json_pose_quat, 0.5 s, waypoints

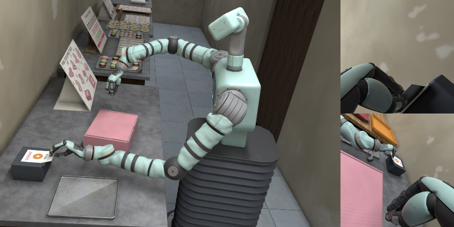R 563 -92 997, 5 9 -99, 53 84 11, 0, tips 13 31 105, 17 42 105, 3 42 105. L 697 295 889, 83 28 -47, -45 -15 -88, 0, tips 12 -34 104, 17 -43 106, 3 -45 104. Base. Camera 255 1302 1676, 1 -88 -47, -99 -8 13
{"right": {"position": [0.563, -0.092, 0.997], "rotation": [0.014, 0.277, 0.959, 0.051], "gripper": 0.000, "thumb": [0.013, 0.031, 0.105], "index": [0.017, 0.042, 0.105], "middle": [0.003, 0.042, 0.105]}, "left": {"position": [0.697, 0.295, 0.889], "rotation": [0.417, -0.698, 0.500, -0.299], "gripper": 0.000, "thumb": [0.012, -0.034, 0.104], "index": [0.017, -0.043, 0.106], "middle": [0.003, -0.045, 0.104]}, "base": [0.000, 0.000, 0.000]}

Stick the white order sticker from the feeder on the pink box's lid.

{"right": {"position": [0.562, -0.092, 0.998], "thumb": [0.014, 0.038, 0.103], "index": [0.017, 0.039, 0.104], "middle": [0.003, 0.040, 0.104]}, "left": {"position": [0.664, 0.274, 0.970], "rotation": [0.411, -0.689, 0.515, -0.303], "thumb": [0.013, -0.043, 0.100], "index": [0.017, -0.035, 0.103], "middle": [0.003, -0.043, 0.103]}}
